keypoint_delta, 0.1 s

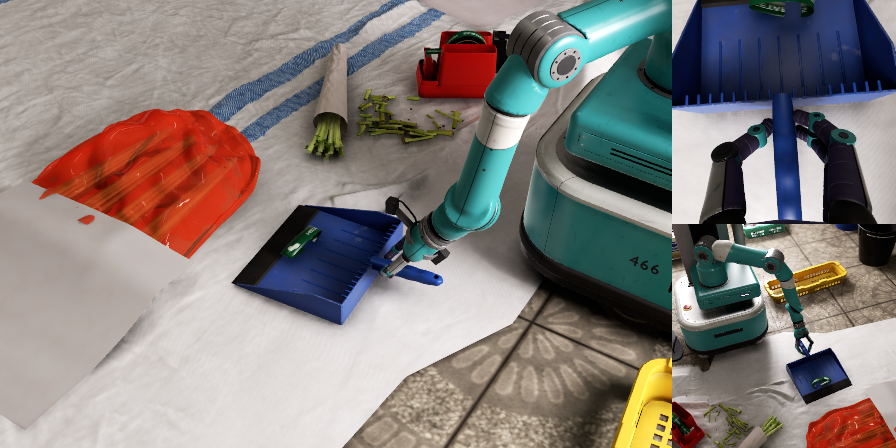R 103 1095 1176, -50 82 28, 49 0 87, 16, tips 0 -15 121, 10 15 122, -10 15 123. Camera 1151, 1 65 76, 100 -1 0

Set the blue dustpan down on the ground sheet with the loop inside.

R500498500499500495503500503t500498500i500501500m500501500
